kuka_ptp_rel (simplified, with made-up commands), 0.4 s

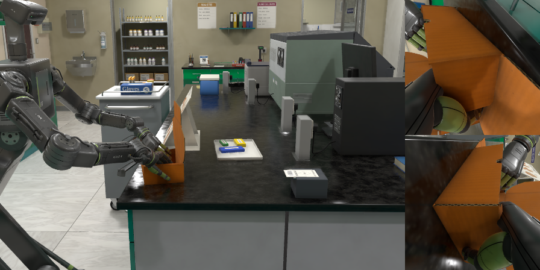R joints 50 37 -73 86 82 -25 -79, 552 -66 27, 65 15 -74, -13 99 8, 7, tips 15 36 124, 21 58 124, 4 58 124, -12 59 121, -28 60 109. L joints 29 41 -47 95 56 -34 -72, 544 159 19, 72 6 -69, -4 100 5, 0, tips 14 -42 123, 17 -54 125, 4 -53 125, -12 -51 122, -28 -52 109. Torso joints 443. Base. Camera 570 -1659 600, 7 97 -25, 100 -8 -1

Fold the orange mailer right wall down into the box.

R: PTP_REL {A1 1.04, A2 -0.57, A3 -1.17, A4 0.88, A5 -7.93, A6 -1.53, A7 6.97}
R: GRIP(0.0)
L: PTP_REL {A1 -0.01, A2 0.02, A3 0.03, A4 0.09, A5 -0.07, A6 -0.04, A7 0.08}
SET_base({forward 0.0, left 0.1, turn_left 0.06})
